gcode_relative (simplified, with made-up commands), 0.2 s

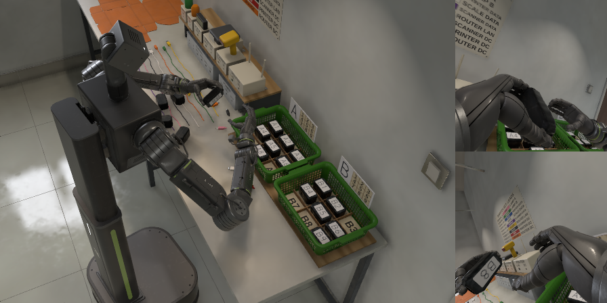R 491 -58 1044, 7 99 -15, 88 1 47, 66, tips 13 0 105, 18 78 105, 3 79 106, -11 79 102, -23 79 90. L 465 78 1057, 9 -97 -21, -90 1 -44, 81, tips 12 10 103, 18 -84 105, 3 -84 106, -11 -83 102, -23 -78 90. Base. Camera -399 -1187 2370, 41 55 -73, 81 -59 1

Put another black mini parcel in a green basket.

T1 G91 G1 X-12.0 Y3.3 Z5.8 A3.6 B-1.0 C2.1 S66.2
T2 G91 G1 X-3.1 Y-13.1 Z7.6 A-5.5 B-2.2 C-2.7 S65.9
